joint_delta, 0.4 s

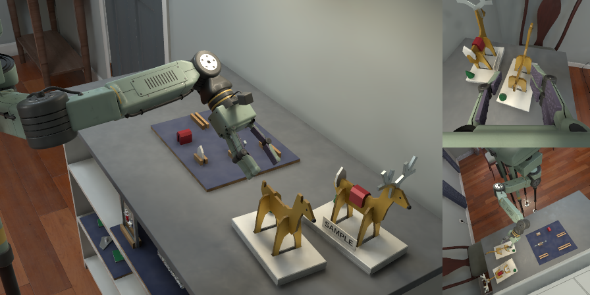R joints 102 109 -89 100 -125 90 92, 539 -583 1002, -4 -80 -60, -100 5 0, 56. Torso joints 615. Base. Camera -220 -1204 1677, 60 59 -55, 70 -71 1

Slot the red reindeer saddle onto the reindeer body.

R562494565669528460463500 T499 B500500500
